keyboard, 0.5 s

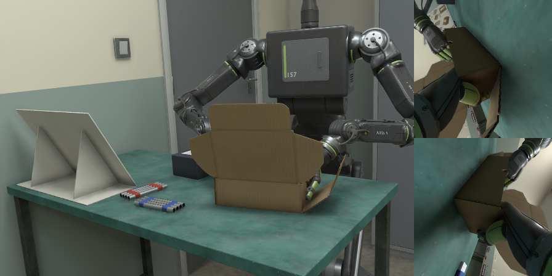R 24 355 1117, -35 60 -72, 90 -1 -44, 18, tips 15 35 122, 21 69 125, 4 65 125, -12 64 122, -27 67 109. L 229 375 1040, -26 63 -74, 89 -14 -43, 0, tips 13 -34 124, 21 -47 125, 3 -46 124, -11 -44 120, -27 -49 109. Base. Camera 399, -1 19 98, 100 6 0

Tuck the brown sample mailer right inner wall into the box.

R> x16 index 0 -2 0 middle 0 -3 -1 ring 0 -2 0 little 0 -2 0
